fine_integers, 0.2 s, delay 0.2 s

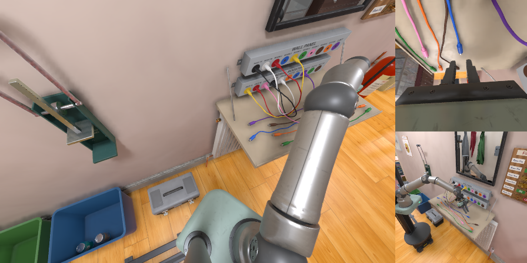R 831 -51 951, 50 -28 -82, 48 88 0, 21. Camera -12 190 1476, 42 31 -85, 59 -81 0
83113,-5068,95103,6300,24623,-1986,2141

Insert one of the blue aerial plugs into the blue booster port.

83749,-5476,93578,6148,24651,-1941,2141
